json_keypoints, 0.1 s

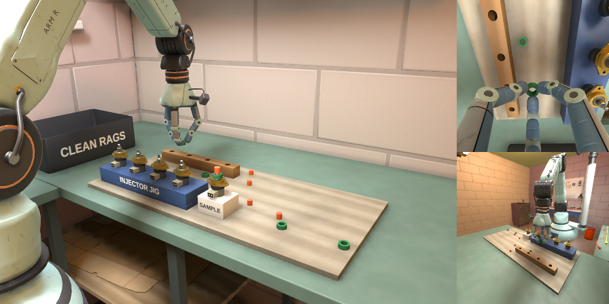R 427 268 113, 0 0 -100, -96 28 0, 16, tips 0 -16 147, 13 8 147, -14 8 147. Base. Camera -40 -561 398, 57 76 -33, 79 -61 -2
{"arm": {"points": [427.6, 267.9, 233.0, 444.5, 263.3, 113.0, 410.4, 273.1, 113.0], "thumb": [0.0, -16.2, 146.7], "index": [13.0, 7.9, 147.3], "middle": [-13.7, 7.8, 146.6]}, "base": [0.0, 0.0, 0.000]}

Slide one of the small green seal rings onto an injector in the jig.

{"arm": {"points": [404.4, 226.1, 241.0, 412.7, 222.0, 120.9, 393.9, 230.6, 121.1], "thumb": [0.0, -13.4, 145.5], "index": [9.6, 5.4, 145.7], "middle": [-12.1, 7.2, 146.1]}, "base": [-0.1, 0.0, 0.000]}
